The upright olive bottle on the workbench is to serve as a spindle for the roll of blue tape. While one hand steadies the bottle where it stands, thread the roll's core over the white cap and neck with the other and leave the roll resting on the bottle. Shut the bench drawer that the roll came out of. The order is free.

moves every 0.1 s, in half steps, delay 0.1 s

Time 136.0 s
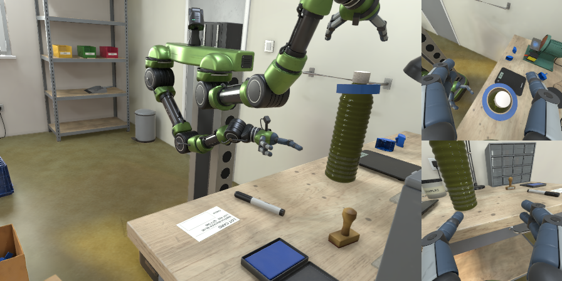C518 R566582500537500407407500463102t500440646i512559647m488558647e479619606 L599489482538553576589502454126t500573646i512429646m488429647e543532489

done
